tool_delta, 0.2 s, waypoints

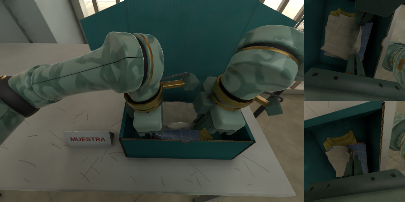R 121 322 190, -17 98 9, 0 9 -100, 3. L 16 322 187, 21 97 9, -2 9 -100, 3. Base. Head 0 50. Camera 414, 0 77 64, 100 0 0

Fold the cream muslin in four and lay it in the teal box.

R500504502498500500502 L500503502498500499503 B500500500 E500499
